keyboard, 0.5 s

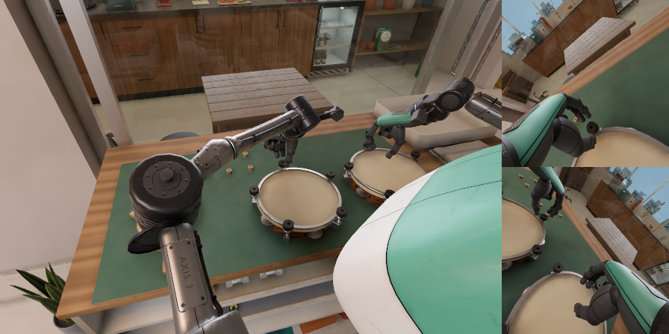R 360 447 609, 1 100 -1, -62 1 79, 36, tips 15 21 124, 24 73 126, 7 72 125, -10 40 66, -22 39 60. L 88 470 606, 1 100 0, 31 0 -95, 32, tips 15 -23 124, 24 -70 126, 7 -70 126, -10 -40 65, -22 -39 58. Base. Camera 569, -1 64 77, 100 1 0

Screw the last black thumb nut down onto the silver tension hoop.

L> d1 r1 q23 x1 little 1 0 1
